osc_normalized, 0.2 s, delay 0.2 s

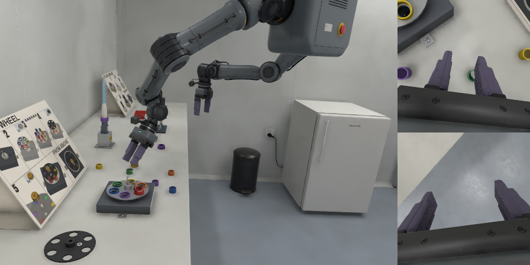R 516 25 164, 1 2 -100, 32 -95 -2, 94. L 333 543 71, -6 58 -81, 100 9 -1, 38. Base. Camera -610 1079 513, 70 -65 -29, -66 -75 7

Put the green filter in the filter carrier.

[0.000, 0.000, 0.000, 0.000, 0.000, 0.000, -1.00, 0.072, -0.039, -0.076, 0.093, 0.001, -0.144, 0.19, 0.000, 0.000, 0.000]
